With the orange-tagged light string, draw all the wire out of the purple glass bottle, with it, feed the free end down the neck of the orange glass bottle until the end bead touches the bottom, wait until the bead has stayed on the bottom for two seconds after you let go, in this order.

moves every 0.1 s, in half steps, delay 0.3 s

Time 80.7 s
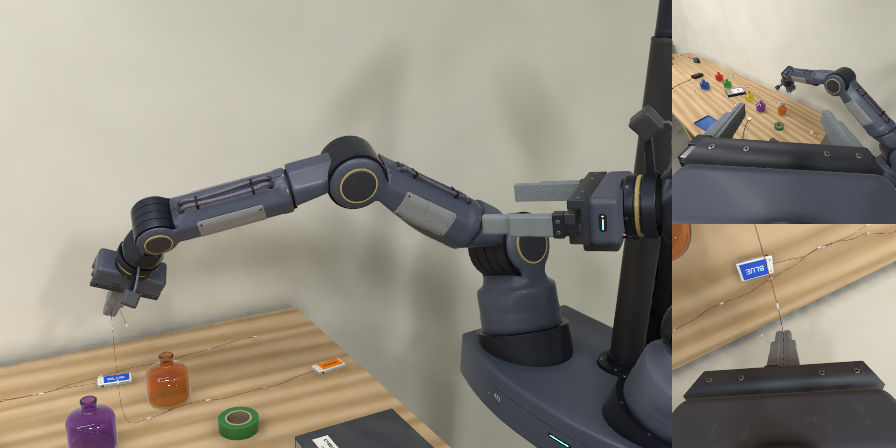C519 R405637539451579538413462467000e509574531 L547564447414516548548496588110e666540456

R565482421500510500500
R565496415500512500500
R561502414500512500500
R554508417500510498500
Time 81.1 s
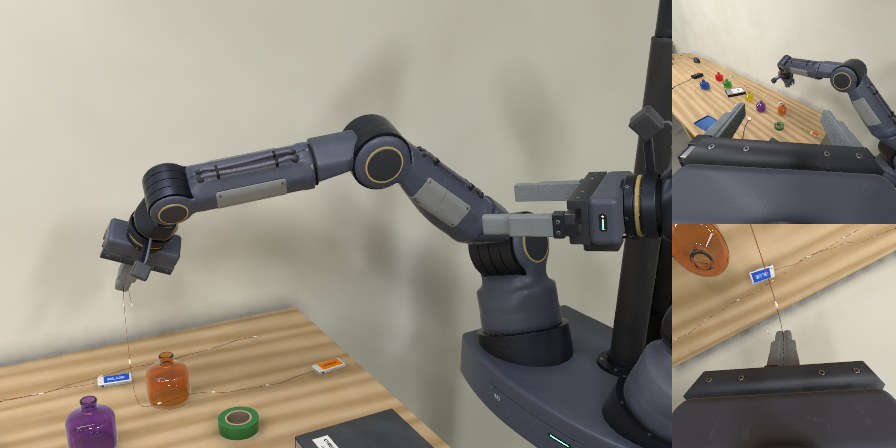C519 R416623528453578541412462471000e518565526 L547564447414516548548496588110e666540456

R548512423500508498500
R536514439500506500500
R525512457500504500500
R513506481
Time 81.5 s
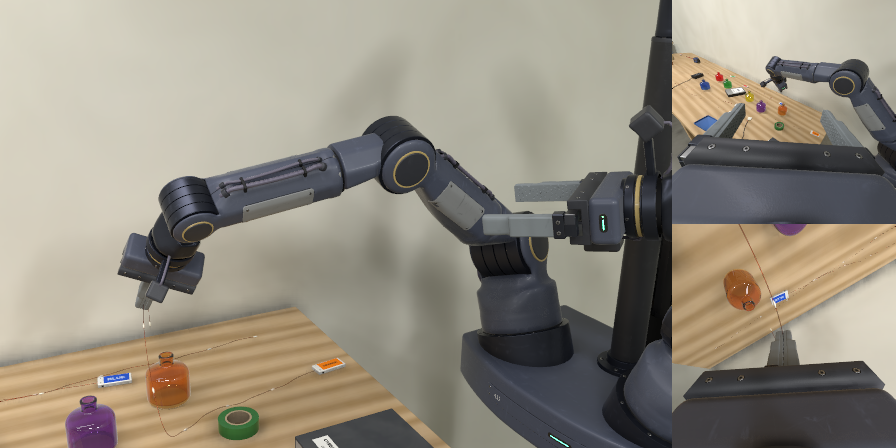C519 R428623509457578544410462478000e525565515 L547564447414516548548496588110e666540456

R505502495
hold
R501498502
hold
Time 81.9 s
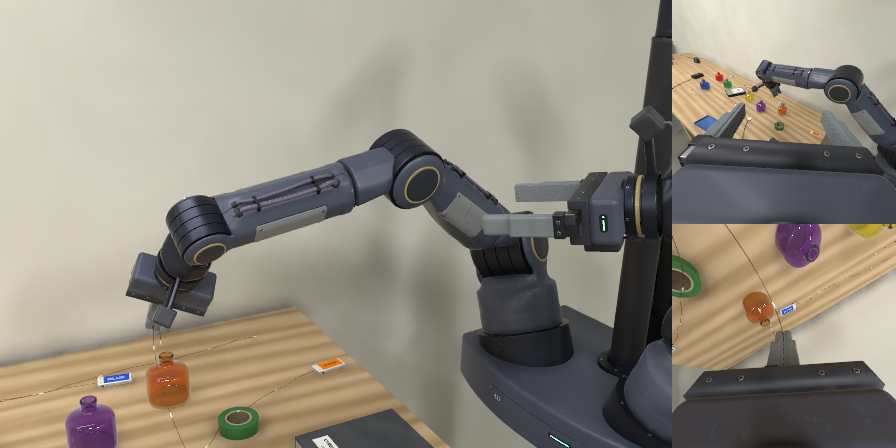C519 R434626499458578546409462481000e527568510 L547564446414516548548496588110e666540456

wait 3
R502514500
R504526501
R504522501
hold
hold
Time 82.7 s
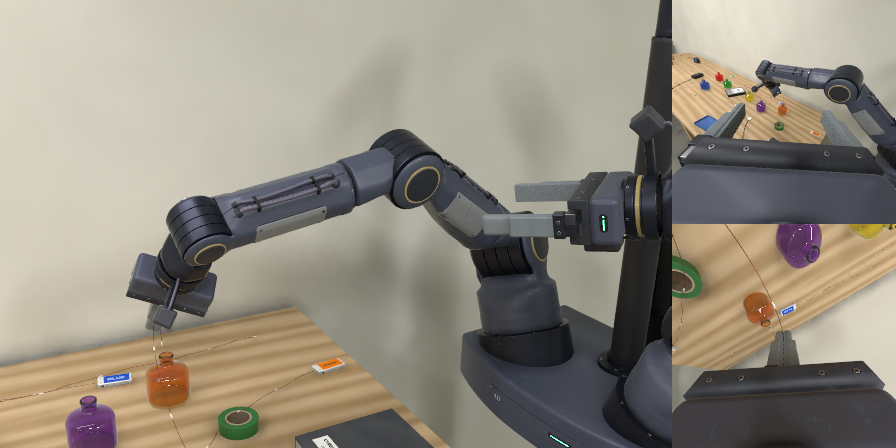C519 R434626499458578546409463481000e526569510 L547564447414516548548496588110e666540456

hold
R500510500
R498520500
R500530500492502500500
R503534503484502498500
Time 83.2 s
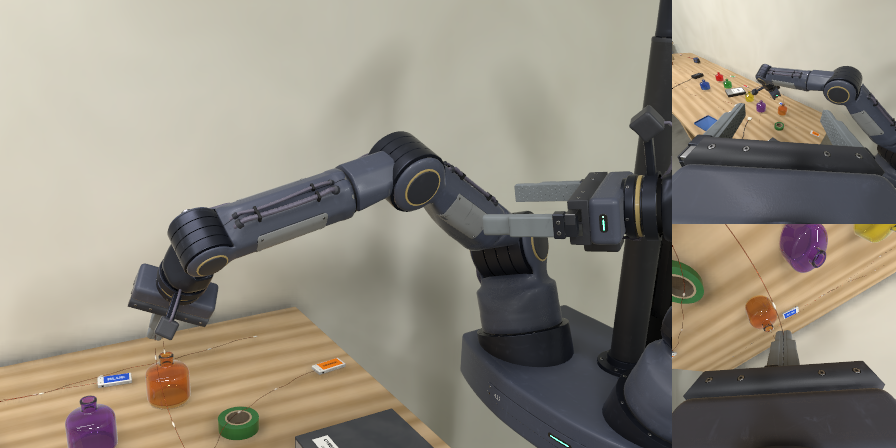C519 R434629499458578546409463481000e527569509 L547564446414516548548496588110e666540456

R505532505478500497500
R505528505474500496500
R505516505468500494500
R505508505465500493500
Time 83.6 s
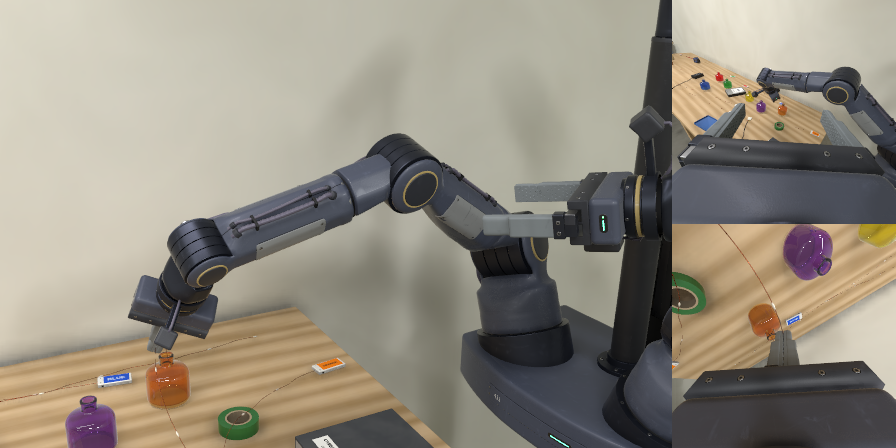C519 R434635499459581542409462484000e526569510 L547564446414516548548496588110e666540456

R502500507462500495500
R503500505462500495500
R502498507460500494500
R502496507463498493500
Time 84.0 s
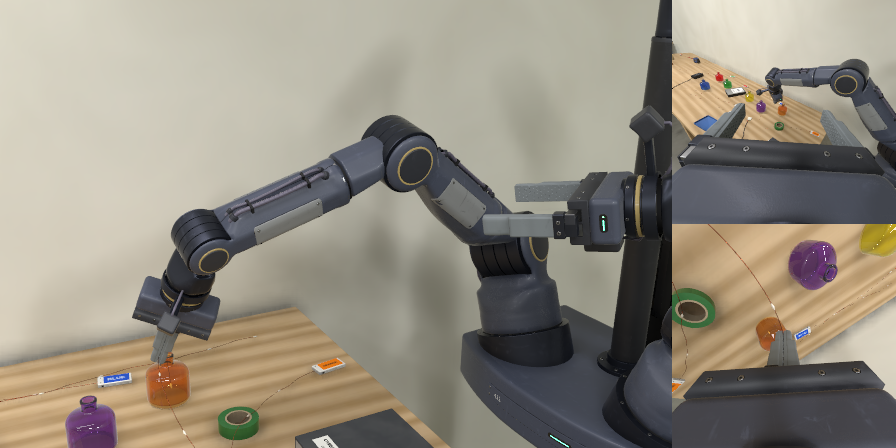C519 R435640499462590523407463492000e525563518 L547564446414516548548496588110e666540456

R501494511463498493500
R501494513461500492500
R501494513461500492500
R501492513461500492500
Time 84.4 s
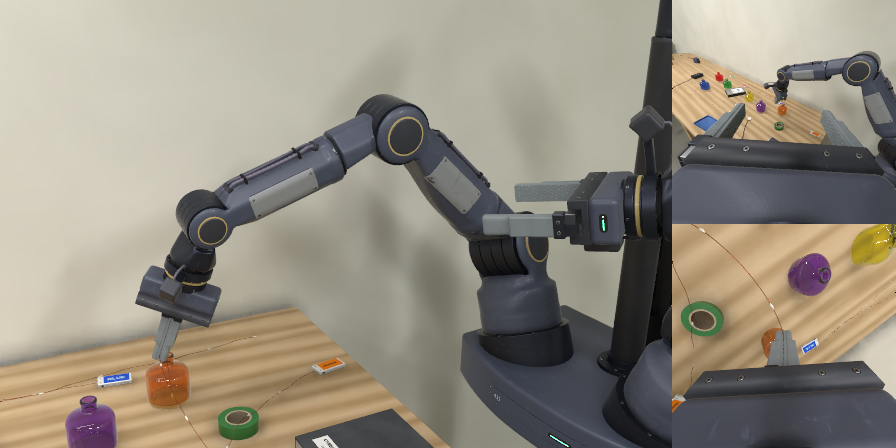C519 R435640500466594498406466501000e523557531 L547564447414516548548496588110e666540456

R499492512462500495500
R498492516462500495500
R500494518461500492500
R499494520461500492500
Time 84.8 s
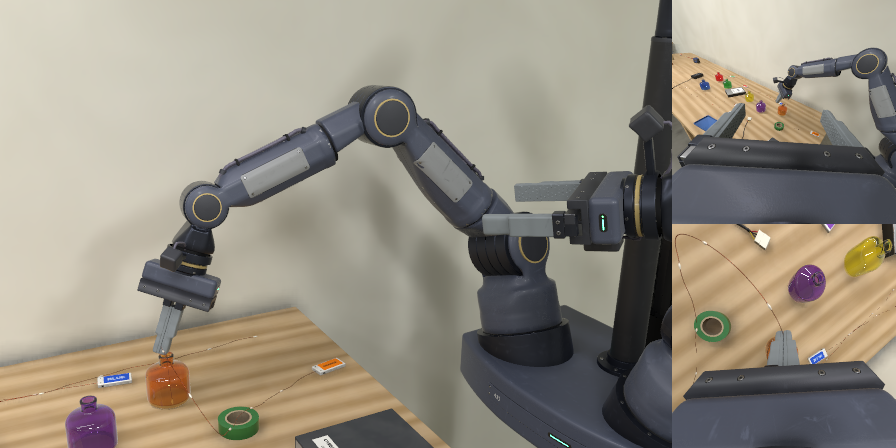C519 R435639503472592472404473510000e519555546 L547564447414516548548496588110e666540456

R499496522460500494500
R499498522462500495500
R499504522467500494500
R497510520470500495500
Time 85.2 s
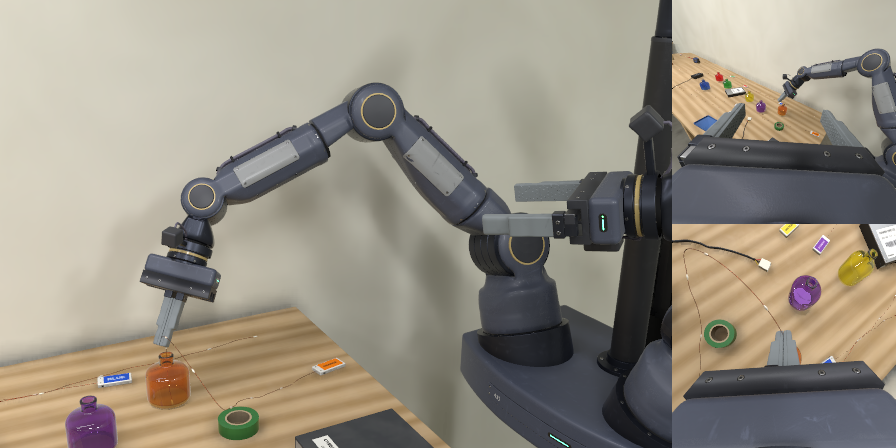C519 R434638506476581447403482517000e516557560 L547564447414516548548496588110e665540456

R499518514476500496500
R501524502480500497500
R504524491478500497500
R506520485478500497500
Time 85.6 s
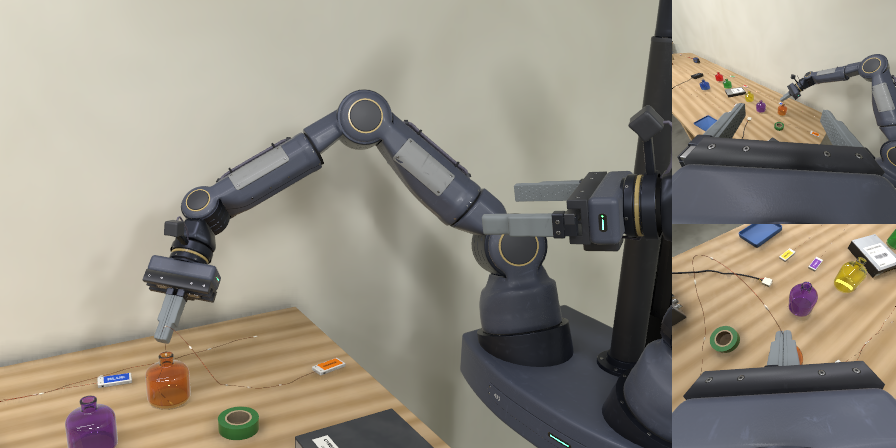C519 R433639511478567429403490521000e513563572 L547564447414516548548496588110e665540456

R505510489486500499500
hold
R502498499
hold
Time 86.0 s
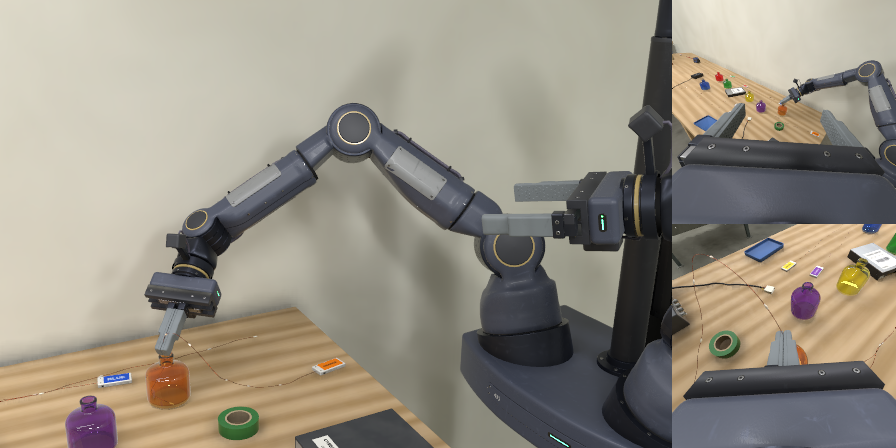C519 R434644510480556419402496521000e509570577 L547564447414516548548496588110e665540456

hold
hold
R502500499
hold
